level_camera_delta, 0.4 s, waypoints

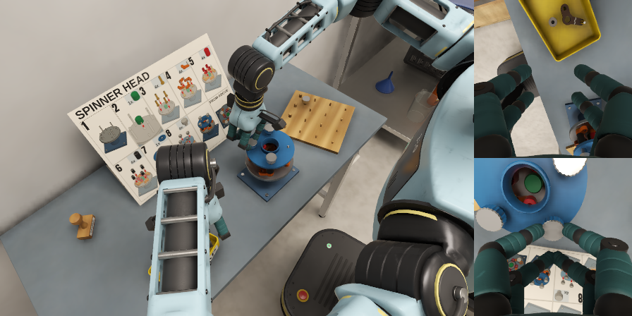R -6 579 456, -7 100 4, -56 0 -83, 17, tips 18 -16 129, 19 17 130, -19 5 127, -19 -4 127. L -90 564 223, 0 100 0, -50 0 86, 46, tips 19 31 131, 19 -31 131, -19 -32 131, -19 31 131. Base. Camera 739, -4 82 56, 100 5 0

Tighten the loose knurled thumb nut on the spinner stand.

R518500508500631500485t500539471i500449445m500458450r500542449 L500500500500500500499t500500500i500500500m500500500r500500500 B500500500
